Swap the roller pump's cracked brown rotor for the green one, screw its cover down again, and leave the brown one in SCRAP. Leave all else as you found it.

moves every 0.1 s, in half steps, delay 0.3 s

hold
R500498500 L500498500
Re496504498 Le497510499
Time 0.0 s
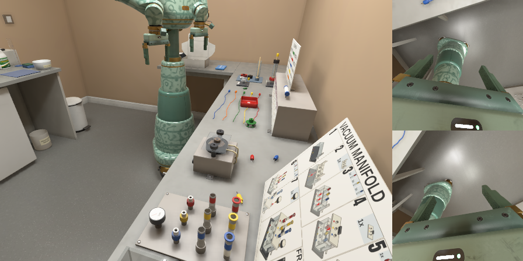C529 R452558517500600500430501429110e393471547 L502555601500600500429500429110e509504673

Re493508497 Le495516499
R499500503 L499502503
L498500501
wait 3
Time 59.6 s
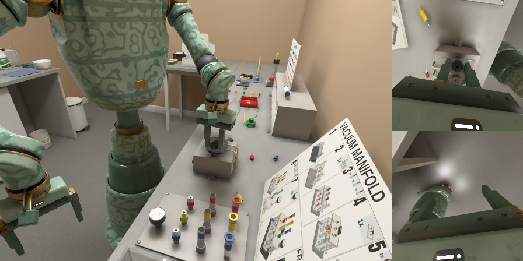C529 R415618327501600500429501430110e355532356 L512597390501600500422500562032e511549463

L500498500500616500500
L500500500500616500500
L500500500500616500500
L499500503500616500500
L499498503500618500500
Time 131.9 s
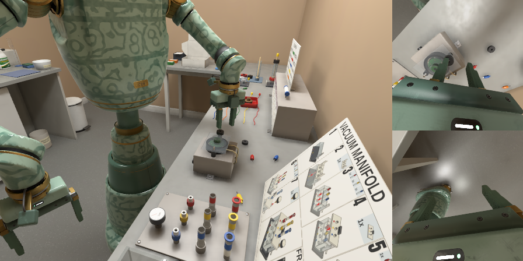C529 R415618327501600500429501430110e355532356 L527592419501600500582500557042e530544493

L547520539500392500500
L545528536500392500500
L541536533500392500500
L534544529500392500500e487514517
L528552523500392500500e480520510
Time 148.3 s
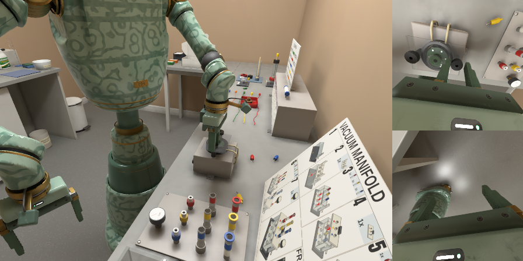C529 R415618327501600500429501430110e355532356 L512597390500600500486500401032e513547463

L500498500500466500489
L500500500500532500500
L500500500500590500500
L500500500500614500494
L501500497500616500500
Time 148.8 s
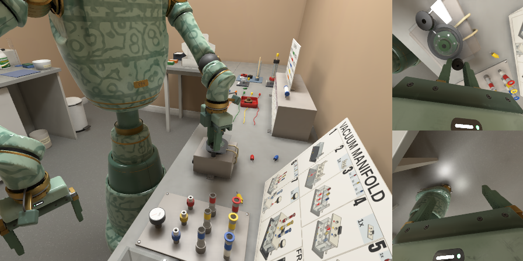C529 R415618328501600500429501430110e355532356 L512597390500600500532500405025e512548463

L501500497500618500500
L501500497498618501500
L500500496498616501500
L500500496498618501500
L499500494498618501500
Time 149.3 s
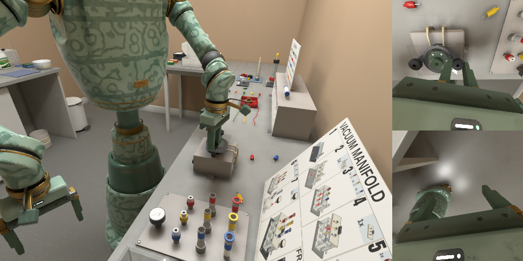C529 R415618328501600500429501430110e355532356 L512597391500600501430501429025e515545463

L499500494498618501500
L497500495498618501500
L496500493498618501500
L496500493498618501500
L494500494498616501500
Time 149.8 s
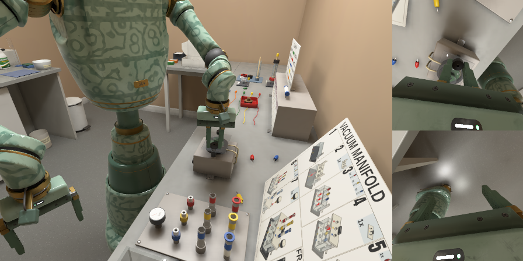C529 R415618328500600500429501430110e355532356 L512597391501600501405500533025e518543463

L494500494499616503500
L495500496499618503500
L493500497497618502500
L493500497497618502500
L495500499499618503500
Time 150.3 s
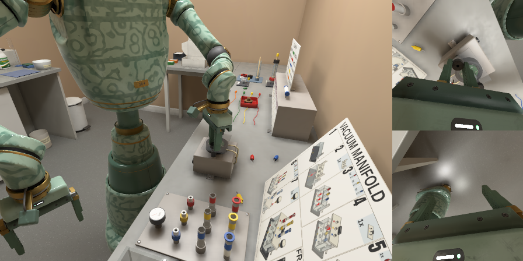C529 R415618328500600500429501430110e355532356 L513598390501600501488499599025e519541462

L495500499499618503500
L495500499498616501500
L495500499498618501500e498502501
L497500499498618501500
L497500499498610501500
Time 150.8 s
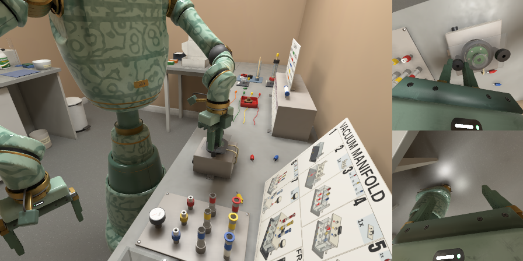C529 R415618327500600500429501430110e355532356 L512598390500600500584499554024e521540462

L497500499501578502500
L497500499501534502510
L497500499498468501508
L498498501500412500500
L501498502500388500500
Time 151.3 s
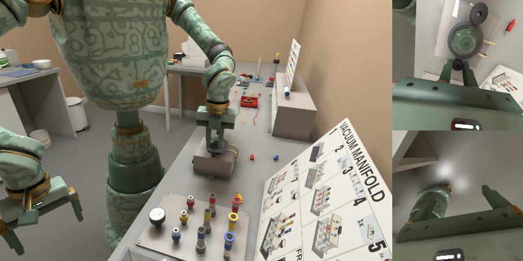C529 R415618327500600500429501430110e355532356 L512598390500600501597500477034e521539462

L500500500500382500500
L500500500500382500500
L498500501500384500500
L498500501500384500500
L500498500501384502500e490510499
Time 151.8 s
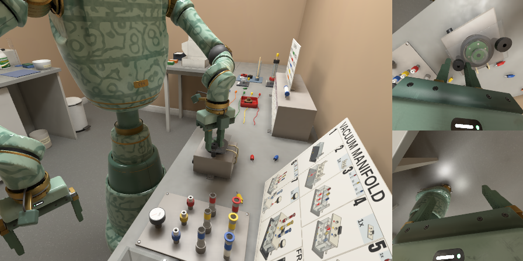C529 R415618327501600500429501430110e355532356 L512598390500600500572500569032e520540462

L500498500503384501500
L498500501502384499500
L501500502502384499500
L501500502500382500500
L500500500500382500500
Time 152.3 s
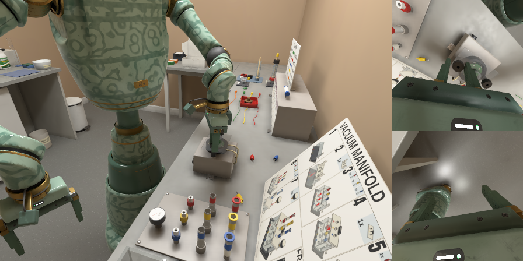C529 R415618327501600500429501430110e355532356 L512598390500600500469500595032e519542462

L498498501500384500500
L498498501500384500500
L500500500500384500500
L500500500500384500500
L498500501501384502500
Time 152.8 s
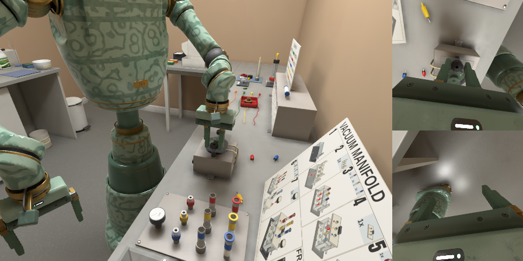C529 R415618327501600500429501430110e355532356 L512598390500600500401500513032e517544463

L498498501501384502500
L501498502502384499500
L501500502502384499500
L500500500500384500500
L498500501500384500500
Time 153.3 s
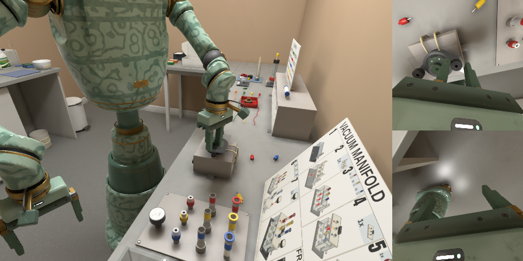C529 R415618327501600500429501430110e355532356 L512597390500600500445500417032e515545462

L498498501500388500500
L500500500500422500500
L500500500500458500500e488508500
L500498500500482500500
hold
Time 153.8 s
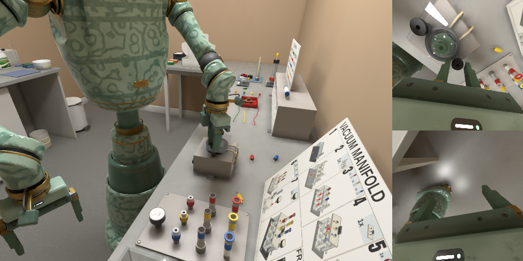C529 R415618327501600500429501430110e355532356 L512598390500600500540500408032e512547462

hold
L499500503
hold
L500500500500508500488
L500500500500550500500
L500500500499594498500
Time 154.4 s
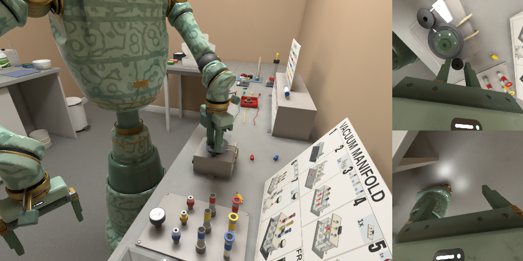C529 R415618327501600500429501430110e355532356 L512598390500600500547500412032e511548463

L500500500499614498500
L501500497500616500494
L501498497498616501500
L501498497498616501500
L500500496498618501500
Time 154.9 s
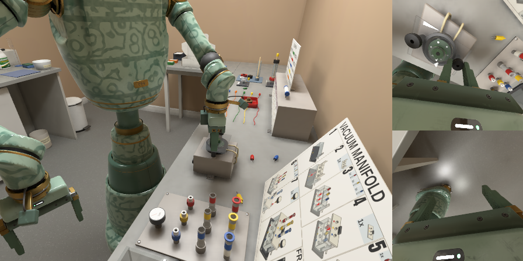C529 R415618328501600500429501430110e355532356 L512598390500600500478501403025e514546463

L500500496498618501500
L499498494498616501500
L499498494498616501500
L497498495498616501500
L496498493498616501500
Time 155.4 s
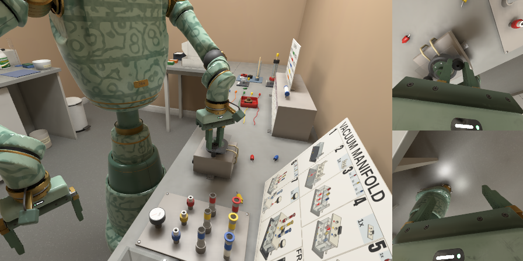C529 R415618328501600500429501430110e355532356 L512598391500600501403500478025e517544463

L496498493498618501500
L494498494498618504500
L494498494498616504500
L492498495498616501500
L493498497498618501500
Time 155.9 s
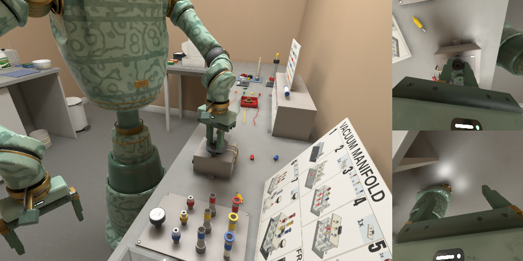C529 R415618328500600500429501430110e355532356 L513598391501600501437500578025e519542463

L493498497499618503500
L493498497499616503500
L493498500498616501500
L493498500498618501500
L495498499499618503500
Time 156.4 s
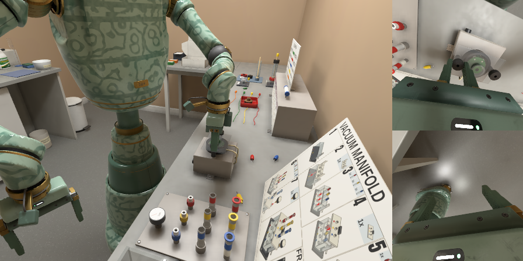C529 R415618327500600500429501430110e355532356 L513598390501600501543499590025e520540462

L496498500499616503500
L496498500498610501500e498502501
L497498502500578500500
L498498501500536500510
L498498501500472500508
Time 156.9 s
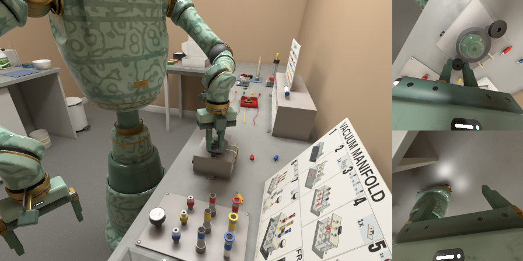C529 R415618327500600500429501430110e355532356 L512598390500600500600500502025e521539462

L498498501500418500500
L498500501500398500500
L500500500500394500500
L500500500501394502500
L498500501501394502500
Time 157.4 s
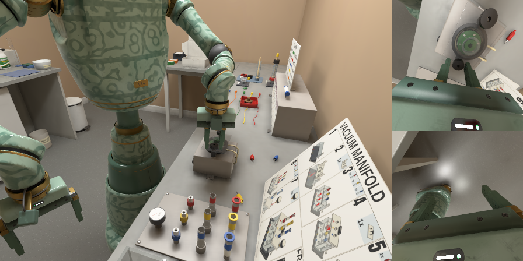C529 R415618327501600500429501430110e355532356 L512598390500600500597500526033e521540462

L498500501500394500500
L500498500500394500500
L501498502502394499500
L499500503502394499500
L498500501500394500500
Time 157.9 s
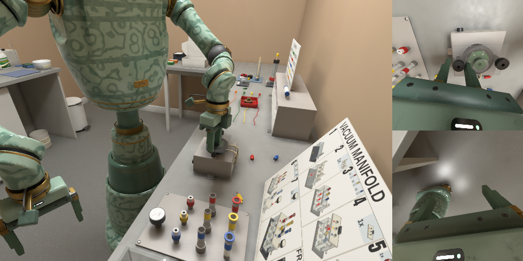C529 R415618327501600500429501430110e355532356 L512598390500600500528500596033e520541462

L500498500500394500500e491510501
L500498500500394500500
L500500500502394499500
L500500500500394500500
L498500501500394500500
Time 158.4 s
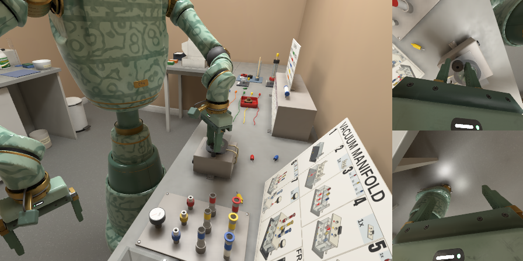C529 R415618327501600500429501430110e355532356 L512598390500600500433500574033e518543463

L499498503500394500500
L500498500500394500500
L500500500501394502500
L498500501501394502500
L500500500500394500500
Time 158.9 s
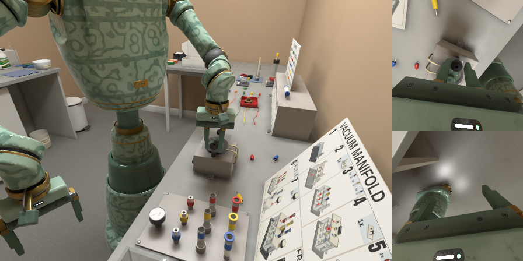C529 R415618327501600500429501430110e355532356 L512598390500600500400500491033e516544463

L500500500502400499500
L499500503500426500500
L498498501500468500467
L500498500500534500500
L498498497498590501500
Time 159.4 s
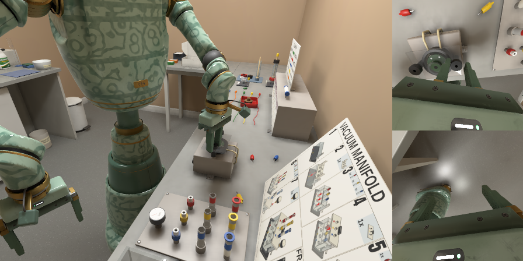C529 R415618327501600500429501430110e355532356 L512598390500600500451500413033e514546463

L498498497498614501500
L498498497498618501500
L498498497498618501500
L498498497498620501500
L497498495498620501500
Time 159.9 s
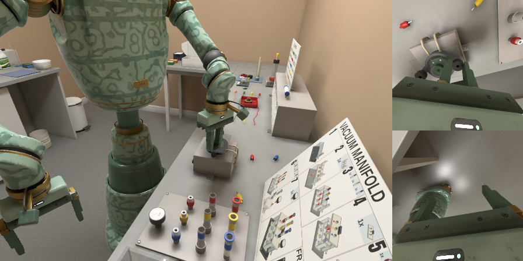C529 R415618328501600500429501430110e355532356 L512598391500600501411501454024e516544463

L497498495498620501500
L495498496499620503500
L495498496499618503500
L495498496499618503500
L495498496499620503500
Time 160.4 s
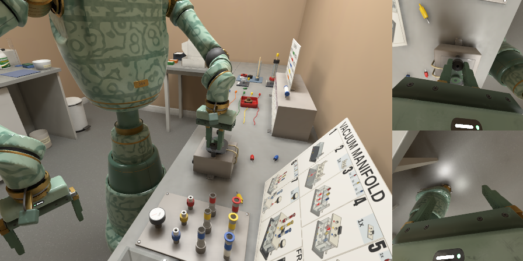C529 R415618328500600500429501430110e355532356 L512598391501600501420500560024e519542462

L495498496499620503500
L495498499499618503500
L495498499499618503500
L495498499499616503500e499500498
L495498499499604503500
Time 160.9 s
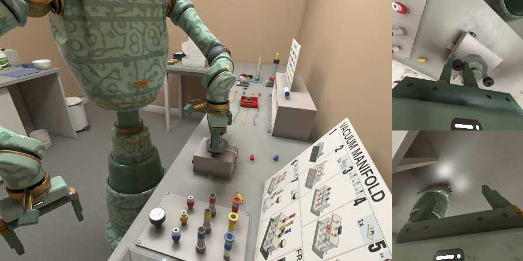C529 R415618328500600500429501430110e355532356 L512598390501600500519500598024e520540462

L495498499498586501500
L495498499498568501500
L497498499500554500500
L497498499500542500500
L497498499500530500500
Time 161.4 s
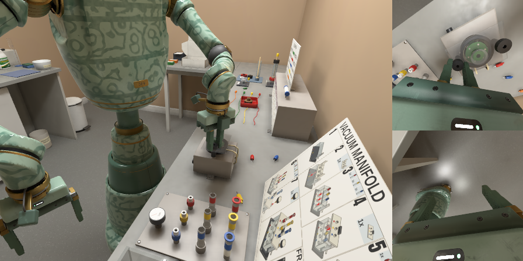C529 R415618327500600500429501430110e355532356 L512598390500600500590500543024e521540462

hold
hold
hold
L497498499499504503510
hold
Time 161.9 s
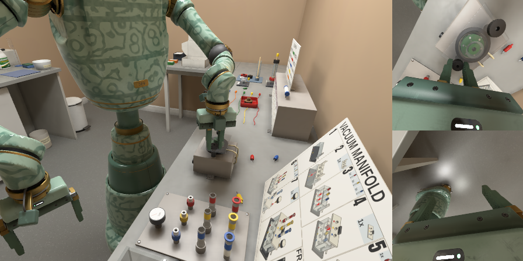C529 R415618327500600500429501430110e355532356 L512598390501600500598499519024e521540462

L497498499500504500500
hold
L501486502
L499464503
L497434507500500500540
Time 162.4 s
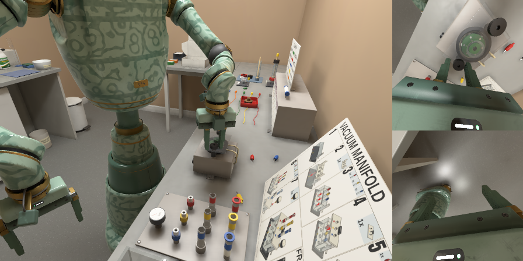C529 R415618327501600500429501430110e355532356 L512598390500600500599500517034e521540462

L495406515500500500540
L491396527500500500540
L487402541501500502540
L486424542501500502540
L488454533503500501540
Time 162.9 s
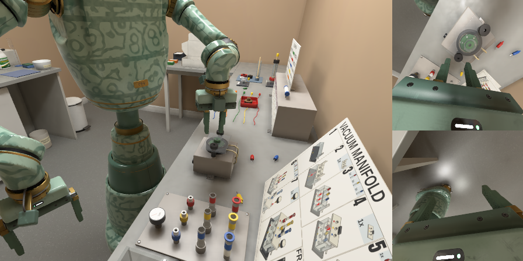C529 R415618327501600500429501430110e355532356 L511578393500600499599500517034e528532464

L492478521503500501536
L496490509
hold
hold
hold
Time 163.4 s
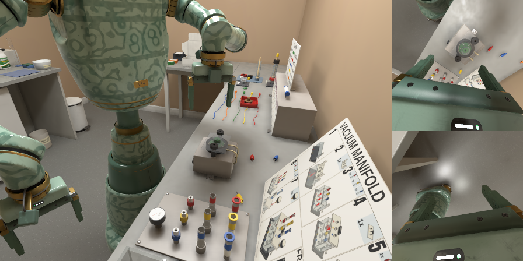C529 R415618327501600500429501430110e355532356 L508567400500600500599500517109e535524467

hold
hold
hold
hold
hold
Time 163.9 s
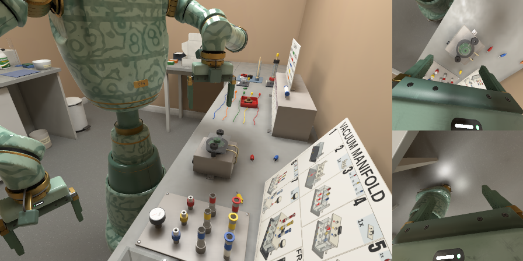C529 R415618327501600500429501430110e355532356 L508567401500600500599500517109e535524467

hold
hold
hold
hold
hold
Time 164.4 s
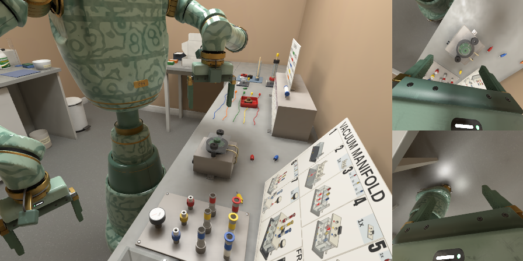C529 R415618327501600500429501430110e355532356 L508567401500600500599500517109e535524467

done
